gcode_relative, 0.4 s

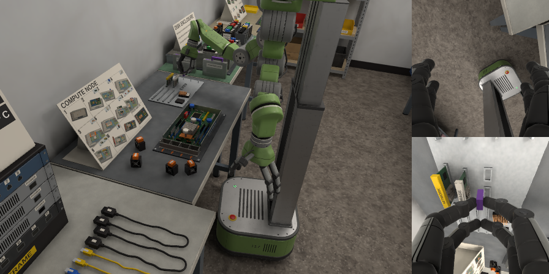R 503 -313 100, 25 26 -93, -96 22 -19, 5, tips 18 -11 146, 18 10 147, -18 7 145, -18 -6 145. L 115 606 180, 0 0 -100, 81 -58 0, 126, tips 18 74 147, 18 -74 147, -18 -74 147, -18 74 147. Base. Camera 197 1362 863, 8 -81 -58, -99 -13 4

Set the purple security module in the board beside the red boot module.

T1 G91 G1 X32.7 Y77.6 Z15.9 A-0.3 B-0.8 C0.4 S0.0
T1 M100 (thumb) 0.0 0.9 -0.5
T1 M100 (index) 0.0 -1.4 -0.5
T1 M100 (middle) 0.0 -2.1 -0.9
T1 M100 (ring) 0.0 2.1 -0.9
T2 G91 G1 X-0.3 Y-0.2 Z0.2
